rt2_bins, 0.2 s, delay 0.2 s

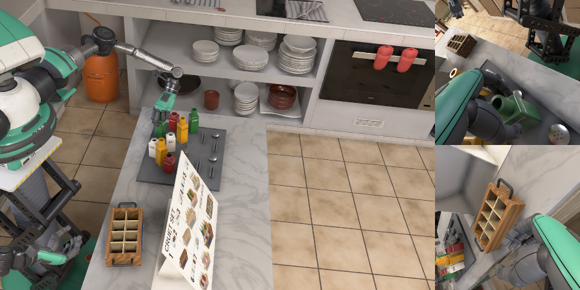R 322 -194 139, -2 100 -7, 68 -4 -74, 30, tips 15 24 125, 21 70 125, 4 69 125, -12 70 122, -28 72 109. L 307 494 101, -1 0 -100, 14 99 0, 44, tips 15 -17 124, 24 -77 125, 7 -76 125, -10 -41 66, -22 -39 59. Base. Camera 917 -818 1232, -19 73 -66, 94 32 9

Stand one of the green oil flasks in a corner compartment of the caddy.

0 128 128 128 128 128 128 175 128 128 128 128 128 128 128 128 128 128 128 128 128 128 128 128 128 128 128 128 128 170 128 127 128 128 130 128 128 130 128 128 128 128 128 128 128 128 128 128
